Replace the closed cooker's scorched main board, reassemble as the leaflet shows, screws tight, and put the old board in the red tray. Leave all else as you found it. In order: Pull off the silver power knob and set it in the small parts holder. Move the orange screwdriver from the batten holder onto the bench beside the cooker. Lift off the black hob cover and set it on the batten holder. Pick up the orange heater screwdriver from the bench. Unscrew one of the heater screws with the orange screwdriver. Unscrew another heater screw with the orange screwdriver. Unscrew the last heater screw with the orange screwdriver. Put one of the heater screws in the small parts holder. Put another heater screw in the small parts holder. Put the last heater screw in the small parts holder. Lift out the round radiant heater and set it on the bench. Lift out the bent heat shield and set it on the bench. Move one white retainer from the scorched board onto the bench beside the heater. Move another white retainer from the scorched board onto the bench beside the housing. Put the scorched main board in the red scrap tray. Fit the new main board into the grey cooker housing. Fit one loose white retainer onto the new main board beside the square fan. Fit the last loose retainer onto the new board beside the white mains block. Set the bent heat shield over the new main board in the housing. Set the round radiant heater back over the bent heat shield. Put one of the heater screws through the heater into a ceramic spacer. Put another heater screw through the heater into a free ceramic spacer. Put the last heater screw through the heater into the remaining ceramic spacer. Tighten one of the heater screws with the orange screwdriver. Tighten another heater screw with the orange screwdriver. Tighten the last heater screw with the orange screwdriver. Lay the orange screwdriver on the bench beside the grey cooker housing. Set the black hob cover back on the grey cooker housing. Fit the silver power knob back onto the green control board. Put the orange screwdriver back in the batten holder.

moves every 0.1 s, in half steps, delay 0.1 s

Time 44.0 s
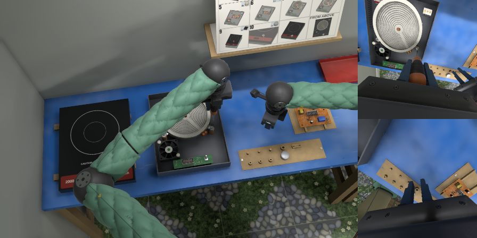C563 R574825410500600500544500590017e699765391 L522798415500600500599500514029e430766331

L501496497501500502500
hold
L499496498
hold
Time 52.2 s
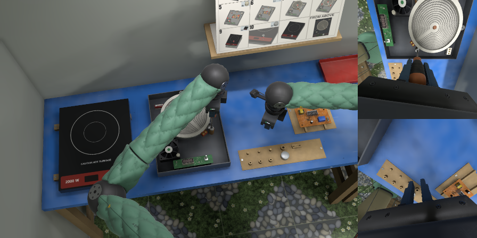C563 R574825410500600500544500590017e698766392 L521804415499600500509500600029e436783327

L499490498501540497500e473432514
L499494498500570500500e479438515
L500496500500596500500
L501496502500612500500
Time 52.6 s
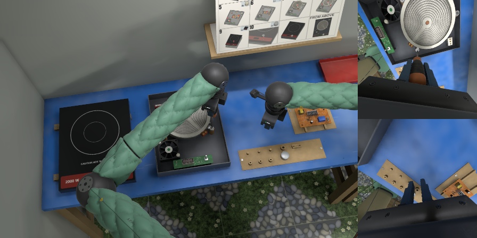C563 R574825410500600500544500590017e698766392 L521803415499600500545500589029e431771329

L501496502500614500500e497470513
L503496501500614500500
L504496498500614500500
L504496498500614500500
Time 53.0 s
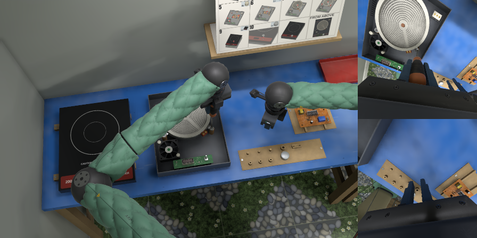C563 R574825410500600500544500590017e698766392 L521803416500600500596500527029e429765331

L504496498500614500500e499474512
L503494496500614500500
L502496495500612500500
L503496496500612500500
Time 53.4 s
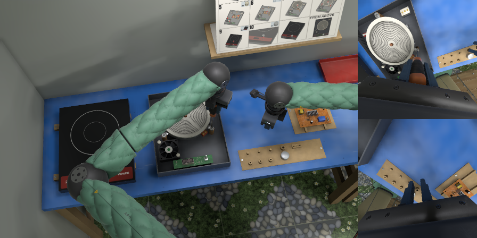C563 R574825410500600500544500590017e698766392 L522803415500600500585500448029e428759332

L503498496500616500500e500478509
L502496495500614500500
L500496496500612500500
L499498494500612500500
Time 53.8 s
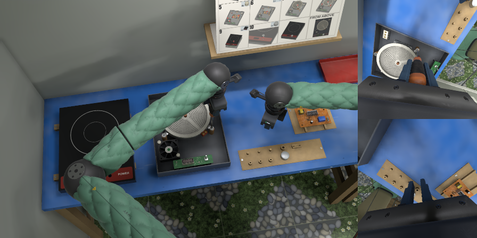C563 R574825410500600500544500590017e698766392 L522803415500600500519500402029e426754333

L500496496500614500500e502482508
L500496496500614500500
L499496494500612500500
L499496494500612500500
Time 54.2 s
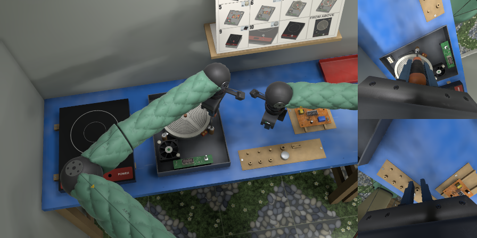C563 R574825410500600500544500590017e698766392 L522803414500600500441500419029e426750333

L497496495500614500500e501482506
L498498496500612500500
L496496497500606500500
L498504496500568500500
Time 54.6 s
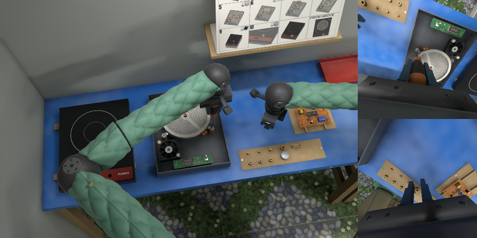C563 R574825410500600500544500590017e698766392 L522803414500600500401500488029e425746333

L498512496
L501510497499488498500
L502504499499462498500
L502504499500428500500e507512505
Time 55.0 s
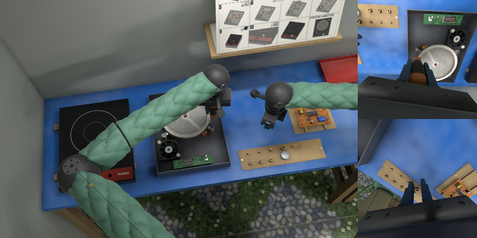C563 R574825410500600500544500590017e698766392 L522804414500600500400500502029e425746333

L502504499500400500500
L502504499500386500500
L502504499500386500500
L502504499500384500500
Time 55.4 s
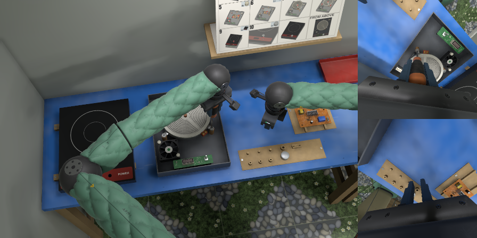C563 R574825410500600500544500590017e698766392 L522804414500600500423500436029e425748333

L500504500500386500500e511524504
L500504500500384500500
L500504500500384500500
L500504500500384500500
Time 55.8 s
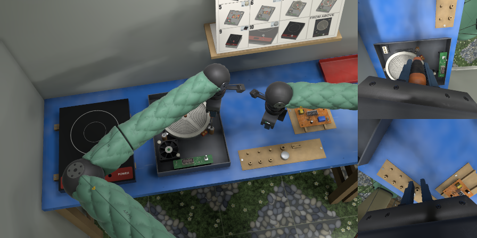C563 R574825410500600500544500590017e698766392 L522804415500600500494500400029e426753333

L498504501500384500500e509528500
L497504499500382500500
L497504499500384500500
L496504497500384500500
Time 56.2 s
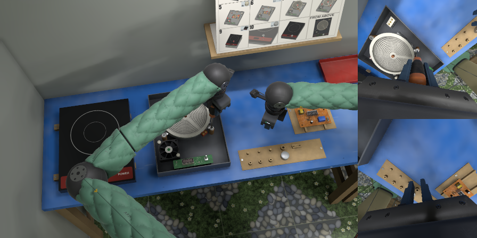C563 R574825410500600500544500590017e698766392 L522804415500600500569500428029e427757332

L496504497499382498500e510530497
L496504497501384497500
L498504496499384498500
L497504495500386500500
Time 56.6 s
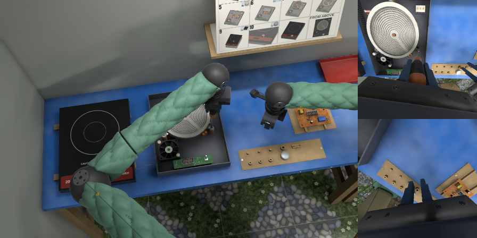C563 R574825410500600500544500590017e698766392 L521804416500600500600500503029e428763331

L497504495499384498500e515534499
L499504494499384498500
L499504494499384498500
L499504494500384500500
